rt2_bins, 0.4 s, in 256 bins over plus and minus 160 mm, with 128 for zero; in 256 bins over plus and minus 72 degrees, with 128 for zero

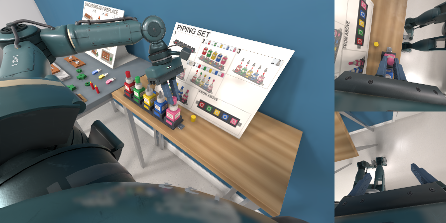R 285 -327 242, 1 0 -100, 0 -100 0, 110. L 377 283 116, -3 -41 -91, -100 8 -1, 18. Base. Camera 87 53 432, 52 47 -71, 67 -75 0

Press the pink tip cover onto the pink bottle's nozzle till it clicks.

0 128 128 128 128 128 128 0 128 128 137 128 128 128 255 128 128 128
